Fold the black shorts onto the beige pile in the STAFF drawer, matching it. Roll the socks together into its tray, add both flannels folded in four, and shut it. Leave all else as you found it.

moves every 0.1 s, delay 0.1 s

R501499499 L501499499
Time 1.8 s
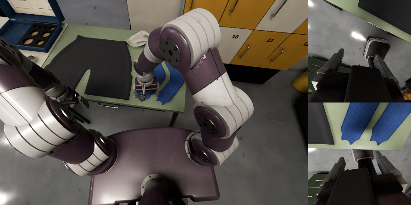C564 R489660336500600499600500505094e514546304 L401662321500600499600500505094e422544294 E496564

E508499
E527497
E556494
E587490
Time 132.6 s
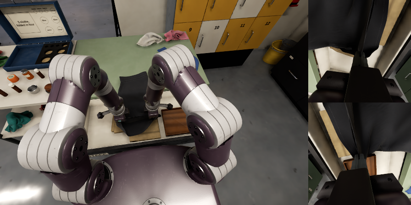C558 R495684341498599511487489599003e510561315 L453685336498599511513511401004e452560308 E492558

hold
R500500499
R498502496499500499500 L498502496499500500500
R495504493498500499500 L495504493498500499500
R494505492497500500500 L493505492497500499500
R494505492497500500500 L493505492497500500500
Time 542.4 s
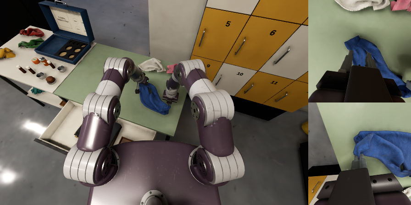C560 R524713367500600500404500527003e530594334 L480704407512590541594504465040e464597340 E500560

hold
hold
hold
L499499500
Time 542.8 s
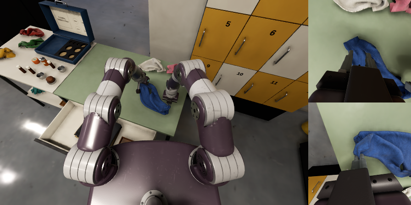C560 R524713367500600500404500527003e531594334 L481704408512590542594504465040e465597340 E500560

hold
hold
L499499498
hold
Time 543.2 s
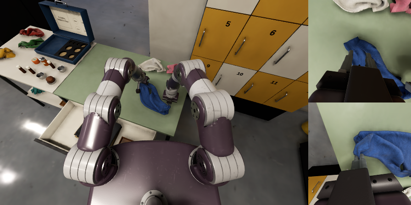C560 R524713367500600500404500527003e531594334 L480704408512590542594504465040e465597340 E500560

hold
hold
L509512504
L518525509
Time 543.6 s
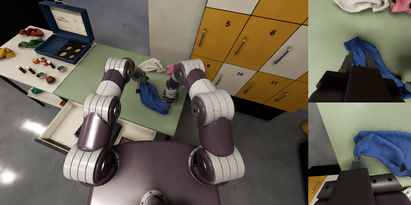C560 R524713367500600500404500527003e531594334 L481704408512590542594504465040e465597340 E500560

L521530510
L520529511
L513525509
L506519507
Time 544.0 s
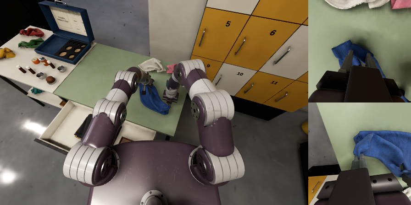C560 R524713367500600500404500527003e530594334 L489718413512590541593504465040e469614340 E500560

L502512505
L501507502
hold
hold
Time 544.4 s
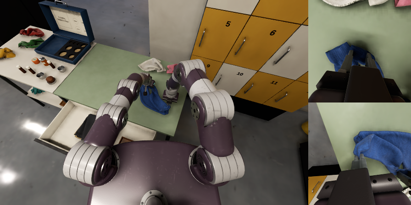C560 R524713367500600500404500527003e531594334 L490723415512590542594504465040e470626339 E500560

hold
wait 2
L500499499500500500492
hold
hold
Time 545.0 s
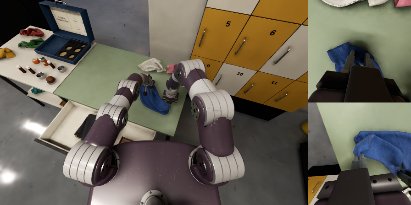C560 R524713367500600500404500527003e530594334 L491723415512590542594504465032e470627339 E500560

hold
L499499498500500500492
hold
L500499499
hold
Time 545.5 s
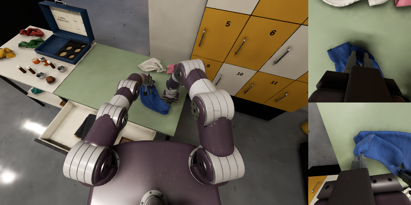C560 R524713367500600500404500527003e530594334 L490723415512590542594503465024e469626339 E500560

L500499499501500500492
hold
L500499498500500500500
hold
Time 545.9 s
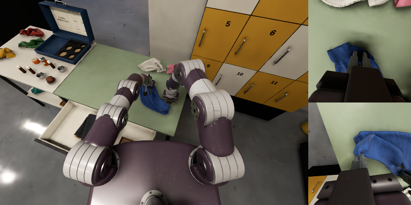C560 R524713367500600500404500527003e530594334 L491723416512590542594504465016e470627339 E500560

L499499499500500500493
hold
hold
L500499498
L500499498500500500495
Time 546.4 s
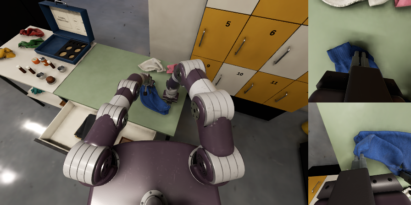C560 R524713367500600500404500527003e530594334 L490723416512590542594504465008e469627339 E500560

hold
hold
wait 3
L499489496499501501500
L497480492498503502500
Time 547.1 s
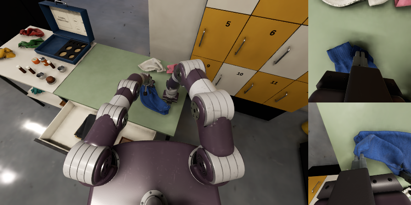C560 R524713367500600500404500527003e530594334 L490723415512590542593504465003e469627339 E500560

L497476490497504502500
L497476490497503502500
L497476491497503503500
L496476490497504503500
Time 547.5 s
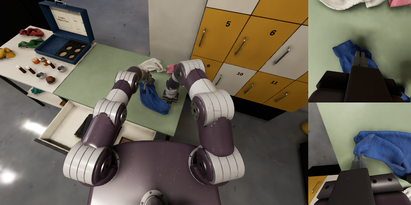C560 R524713367500600500404500527003e530594334 L489714412512591539592505460003e470613340 E500560

L495476485496506503500
L494476478495507504500
L494475475494508505500
L494475475493508505500
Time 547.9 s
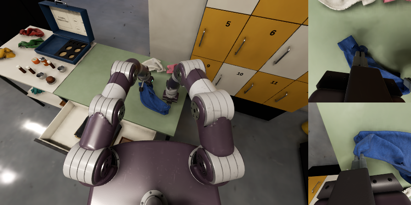C560 R524713367500600500404500527003e530594334 L487704406510594533588507452003e469599340 E500560

L493476475493508505500
L493476475493508505500
L493476475493508505500
L493478477494509505500
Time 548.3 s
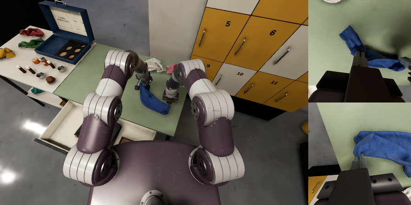C560 R524713367500600500404500527003e530594334 L484694395506597523581509441003e469585337 E500560

L492490482497510504500
L491503487499511503500
L490510490500511502500
L490511491500511502500
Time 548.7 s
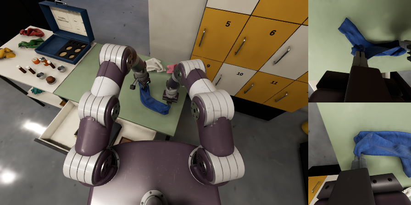C560 R524713367500600500404500527003e530594334 L481690388504598517570510430003e468578335 E500560

L490510491500511502500
L491510492501511502500
L494512501503510503500
L497514510504508503500
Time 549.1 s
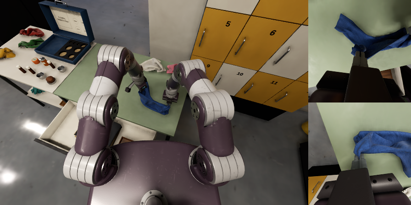C560 R524713367500600500404500527003e531594334 L476695384504598517557512419003e466580335 E500560

L498516514505508502500
L498516515505508502500
L497515515506508502500
L497514515506508502500
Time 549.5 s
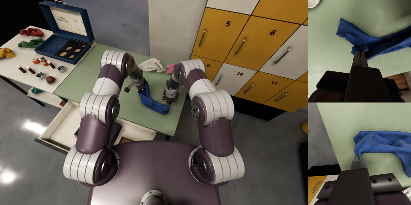C560 R524713367500600500404500527003e530594334 L475702390503597523546519413003e465588338 E500560

L498514515506508502500
L498515515505507502500
L499515515503504501500
L499515516
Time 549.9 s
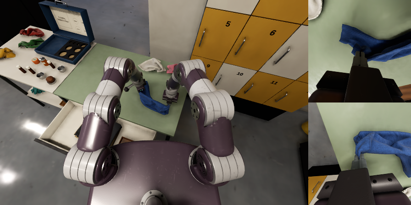C560 R524713367500600500404500527003e531594334 L474709397503595530534527410003e465597340 E500560

L499516517
L500516517
L500516517
L500514516
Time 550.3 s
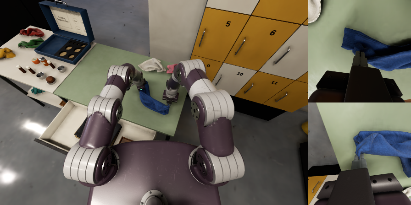C560 R524713367500600500404500527003e531594334 L474717405503595530533527410003e464609341 E500560

L499508509
hold
hold
hold
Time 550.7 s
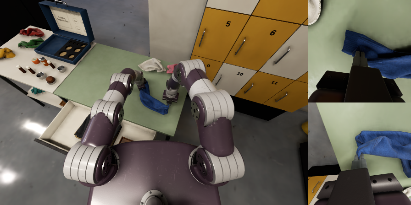C560 R524713367500600500404500527003e531594334 L474721409504595530533528410003e463619341 E500560

L500499499
hold
R501502497 L503498499
R503506493 L509497499
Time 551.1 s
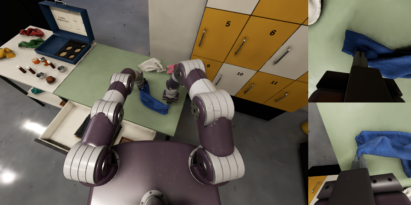C560 R524713367500600500404500527003e531594334 L474721410504595530533528410003e463619341 E500560

R504509491 L514497499
R504510491 L515497499
R504510491 L515497499
R504509491 L514497499
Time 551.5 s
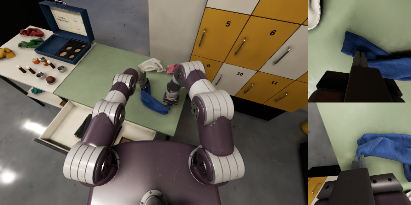C560 R525717364500600500404500527003e531596334 L479721410503595531533528410003e466619341 E500560

R503507493500500500512 L511498499500501500512
R501504496 L505499499
R500502499500500500521 L501500499501500500522
hold
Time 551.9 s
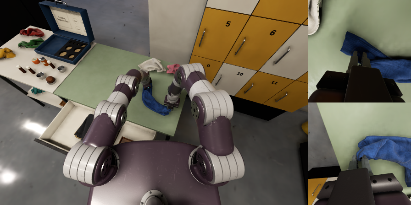C560 R526720362500600500404500527015e531599334 L484720410503595530533528410015e469620340 E500560

R499494499500500500513 L499493498500500500505
R499484498 L497479496
R499478497500500500512 L495468496500500500505
R498476497 L494466495
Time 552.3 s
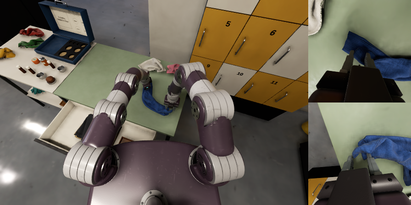C560 R526718361500600500404500527043e532596333 L483717409503595531533528410035e469615340 E500560

R497480497 L488472492498497500503
R498489498500501500500 L477482487496490499500
R498495499500502500500 L469488484495485498500
R498496498 L467490483494484498500
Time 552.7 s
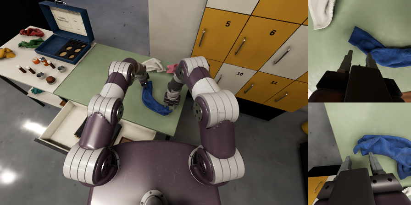C560 R525710361500600500404500528055e531589332 L478705407502596529539526412043e466600341 E500560

R497496498500502500503 L467490483493484498505
R498496498 L467490482494484498500
R498496498500501500500 L467490481494484498503
R498496498500502500500 L468490482494484498500
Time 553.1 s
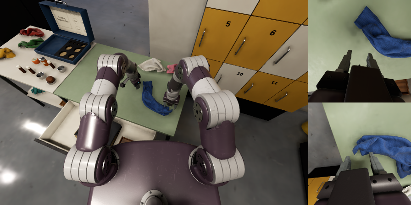C560 R524708361500600500405500530058e531588331 L463701399499598521560517422048e458592340 E500560

R498496498 L468490483494483498503
R498496498500501500500 L468490482493483498500
R498496498500502500500 L468490482493484498503
R498496499500502500500 L468490482494484498500
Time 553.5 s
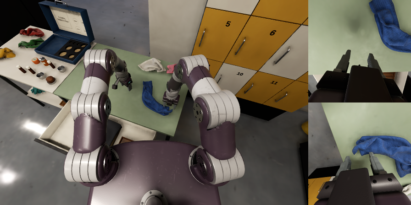C560 R524707360500600500405500533058e530586331 L449697392498599511579508439054e450586339 E500560

R498496498500501500503 L468489482494484498503
R498496498500502500500 L469489483494484498500
R499497498 L476492487495488499500
R500498499 L489496493
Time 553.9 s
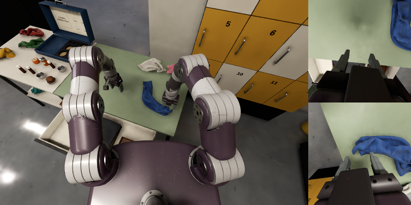C560 R523705360500600500407500535061e530585330 L435692385500600502592501460060e441582337 E500560

hold
hold
hold
hold
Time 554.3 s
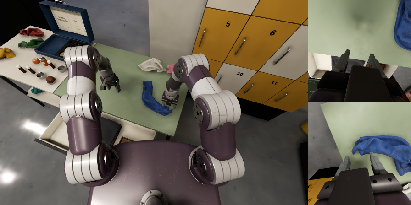C560 R522705360500600500407500536061e529585330 L432691384500600500593500464060e439581337 E500560

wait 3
L501499498
hold
L501499499
hold
hold
R501510496501500502503
R501520493502500504505
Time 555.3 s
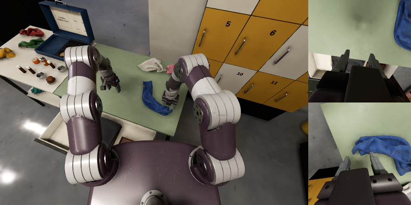C560 R522705360500600500407500536061e530585330 L432692384500600500593500463060e439581337 E500560

R502523491502500505500
R502523492502500505500
R502524495
R501523497
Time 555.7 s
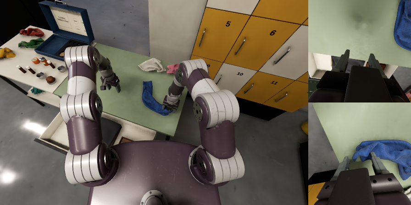C560 R523715357493600502407493536066e532593331 L432692384500600500593500463060e439581337 E500560

R501517499
R500510499e501512497 Le499502501
hold
hold
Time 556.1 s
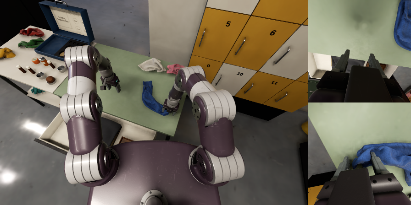C560 R523723356493600503407492536066e532600331 L432692383500600500593500463060e439581337 E500560

hold
hold
hold
R498501500500500500489
R495501501500500501477
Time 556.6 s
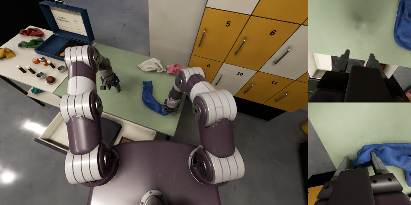C560 R523723357493600503407492536066e532600331 L432691384500600500593500463060e439581337 E500560

R494501501
R495501501501500500490
R495501501501500501500
R495501501500500501490
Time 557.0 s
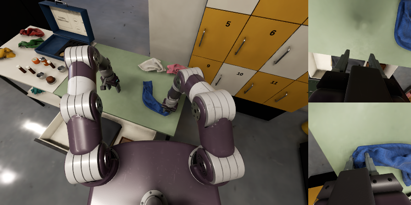C560 R521723358492600504407491536033e531601331 L432691384500600500593500463060e439581337 E500560

R494501501500500501490
R494502501501500502490
R494502502502500504490e504512484 Le500501501
R495502501502500505490e508517473 Le500501502
